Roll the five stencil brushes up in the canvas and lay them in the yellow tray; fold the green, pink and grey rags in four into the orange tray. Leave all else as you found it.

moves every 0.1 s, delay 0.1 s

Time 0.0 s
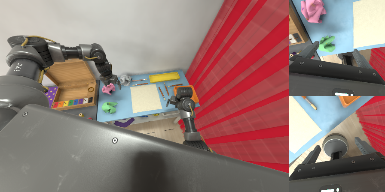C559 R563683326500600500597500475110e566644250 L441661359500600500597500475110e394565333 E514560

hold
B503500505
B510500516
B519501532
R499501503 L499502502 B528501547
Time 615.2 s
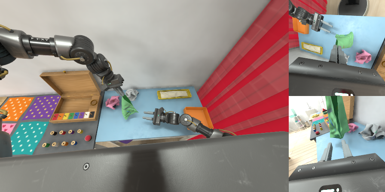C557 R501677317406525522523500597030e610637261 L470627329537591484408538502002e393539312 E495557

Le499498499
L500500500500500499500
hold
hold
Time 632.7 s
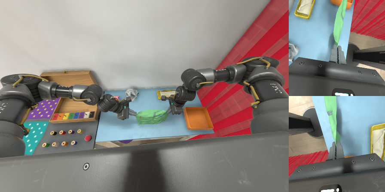C557 R543658315483598498492500600002e613574322 L488658311562578504508499400002e387581305 E495557

R499508513 L499508513
R498507513 L499507513
R499505513 L499505514e504499503
R499504514 L499504515e505497504
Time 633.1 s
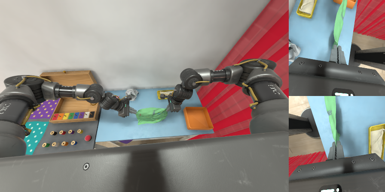C557 R543661321483598498492500600002e613576322 L488661316562579505508499400002e387583305 E495557

R499503515 L499503515
R499503515 L499504515
R499503515 L498503515
R498503515 L498503515
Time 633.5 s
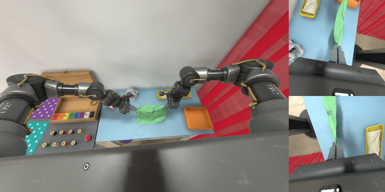C557 R543663327483598498492500600002e612576322 L488663323562578505508499400002e389582307 E495557

R498503515 L498503515
R499503515 L499503516
R499503515 L499503516
R499504515 L499504515
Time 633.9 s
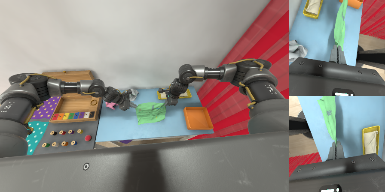C557 R542665333483598498492500600002e610576323 L487665329562578505508499400002e391582308 E495557

R499505514501500499500 L499505514
R499506513 L499506513
R499508512 L499508512
R499509512 L499510511
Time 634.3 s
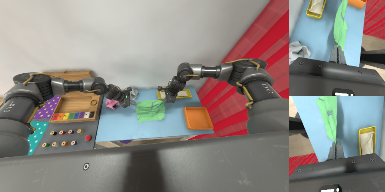C557 R541667339483599499492500600002e608577324 L486667335562579505508500400002e393583309 E495557

R499510511 L500511511
R500511511 L499511511
R500512510 L499511511e508502504
R499512510 L499511510
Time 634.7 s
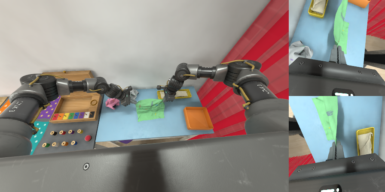C557 R541671344483599499492500600002e605579325 L486671340562578505508500400002e396585310 E495557

R499511510 L499511510
R499511511 L499512510
R499512510 L499512510
R499513509 L499512509
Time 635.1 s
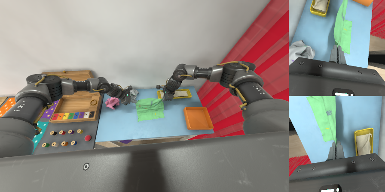C557 R541676349483599499492500600002e602582325 L486676345562578505508500400002e400587311 E495557

R499513508 L499513509
R500512508 L500513509
R500511508 L500512508
R500511508 L499511507
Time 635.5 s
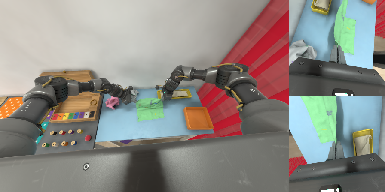C557 R540681353483599499492500600002e599585326 L486681349562578505508499400002e404590311 E495557

R500509506 L499509505
R500506504 L500506504
R499503502 L500504502
R499501501
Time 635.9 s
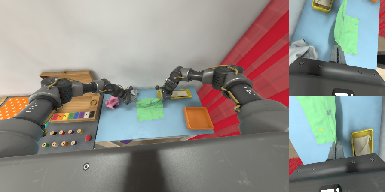C557 R540685355483599499492500600002e596587326 L485685351562578505508500400002e407592311 E495557

L499500500
hold
L500500500
hold
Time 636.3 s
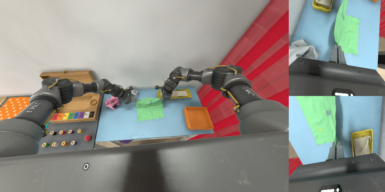C557 R540685356483599499492500600002e596587326 L485685351562579505508500400002e407592311 E495557

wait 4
R500500499 L500500499500500501500
R500501498500500501500 L500500498501500502500
R501502496502500502500 L501501496502500503500
R501502494504499502500 L501502493503499505500
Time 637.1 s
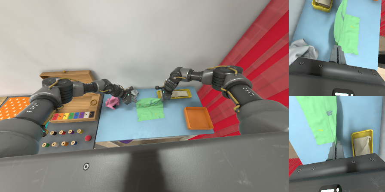C557 R540686355482598499492499600002e596587326 L485686351560580506508501400002e407592311 E495557

R502503491505499503500 L502503489504498508500
R502504488507499504500 L502504486506498511500
R503506486509499504500 L502505484507499511500
R503507485509498504500 L502505484508499509500
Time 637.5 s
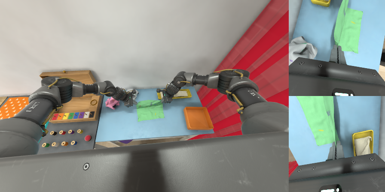C557 R541687351478597508491490599002e603589322 L486687346550586512510509401002e407591312 E495557

R502509486510498504500 L502506484508498507500e501503499
R502509486510499503500 L502508484509498504500e500506497
R502509487511499502500 L502509484509499502500e497511493
R502509487510499501500 L502509484510499501500e496515491
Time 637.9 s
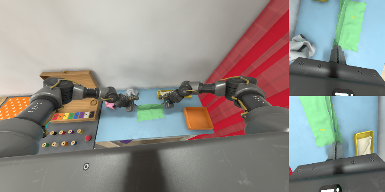C557 R542691345474594521490476596002e612594315 L487690339542588524510522403002e407593311 E495557

R502510486510499501500 L502510483510499501500
R502510487510499501500 L502510483510499501500
R501510488510499502500 L502509485510499501500
R502511489510499502500 L502510485509499501500
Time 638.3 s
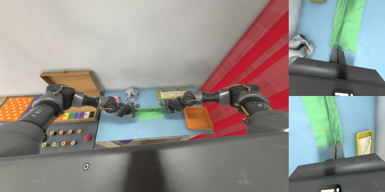C557 R543695340472590534488462592002e617599309 L488694332540584537511535407002e406599307 E495557

R502512489510499501500 L502511486509499501500
R502513490509499501500 L502513486510499501500
R502513490509500501500 L502513487509499501500e504523484
R502513490509500501500 L502514487509499501500e503526480
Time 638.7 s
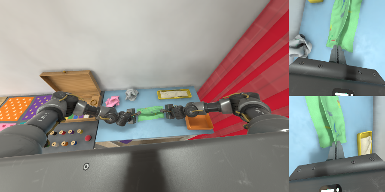C557 R543700336470584545488450586002e620605302 L489699327538579548512547413002e406607302 E495557

R501513491509499502500 L502514487509499501500e503528477
R501514492508499502500 L502514487509499501500e505529475
R501513493508499501500 L501514490509499501500e507528475
R501513493508500501500 L501515491509500501500e509526475
